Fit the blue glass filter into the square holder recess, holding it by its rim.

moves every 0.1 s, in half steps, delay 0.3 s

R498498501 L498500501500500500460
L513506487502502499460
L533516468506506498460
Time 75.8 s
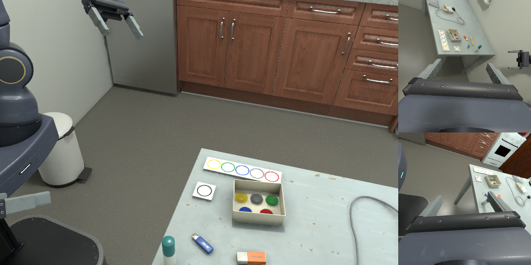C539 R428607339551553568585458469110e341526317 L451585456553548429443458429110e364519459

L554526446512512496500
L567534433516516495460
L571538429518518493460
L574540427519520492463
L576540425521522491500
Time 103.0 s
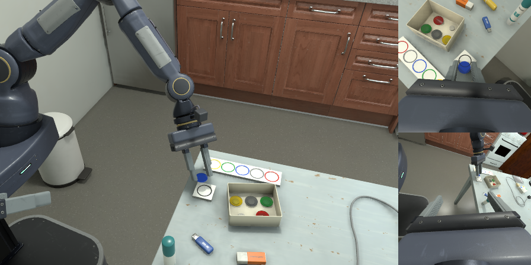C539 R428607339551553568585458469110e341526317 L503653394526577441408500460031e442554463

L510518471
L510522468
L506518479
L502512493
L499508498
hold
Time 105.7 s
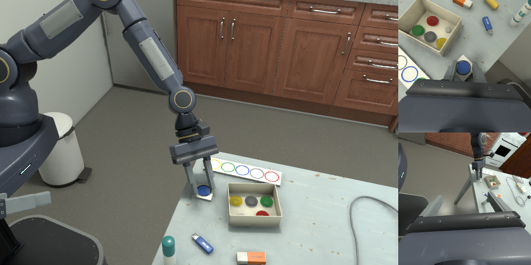C539 R428607339551553568585458469110e340526317 L504655388526577441408500460036e444555458

L473418530518500509500e441434478
L466424538516500507500e441442491
L466440541515500506500e449456500
L477466526
L490488510
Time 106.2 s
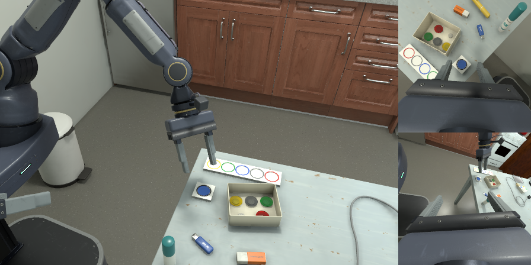C539 R428607339551553568585458469110e340526317 L499635394522584451408500460060e431539453

L498500501501500502500
hold
hold
hold
hold
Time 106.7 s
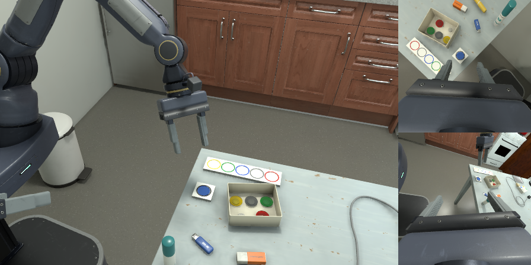C539 R428607339551553568585458469110e340526317 L497631397520587454409500460060e427536454

hold
hold
hold
hold
hold
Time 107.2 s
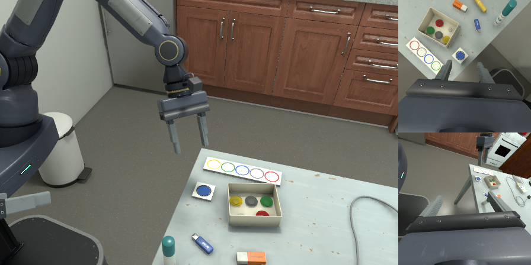C539 R428607339551553568585458469110e340526317 L496631397520587454409500460060e427536454

hold
hold
hold
hold
hold
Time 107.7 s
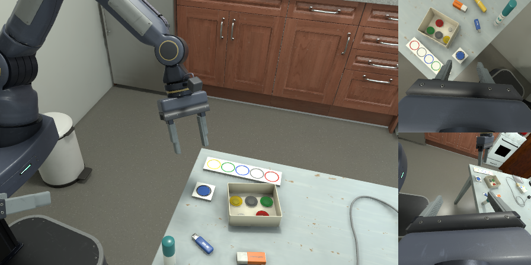C539 R428607339551553568585458469110e340526317 L496631397520587454409500460060e427536454

done
